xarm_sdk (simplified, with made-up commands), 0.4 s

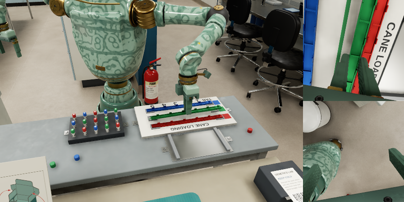R 319 -431 966, 0 0 -100, 0 -100 0, 110. L 347 534 899, 8 10 -99, 81 57 12, 16. Base. Camera 1077 692 1457, -75 -32 -57, -39 92 0
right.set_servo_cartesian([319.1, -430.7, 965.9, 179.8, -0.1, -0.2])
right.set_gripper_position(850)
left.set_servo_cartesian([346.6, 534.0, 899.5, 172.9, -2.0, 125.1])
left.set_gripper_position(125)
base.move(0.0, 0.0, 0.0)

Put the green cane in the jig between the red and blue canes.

right.set_servo_cartesian([319.3, -430.6, 965.8, 179.8, -0.1, -0.2])
left.set_servo_cartesian([329.4, 522.5, 894.9, 172.4, -2.4, 125.1])
left.set_gripper_position(2)
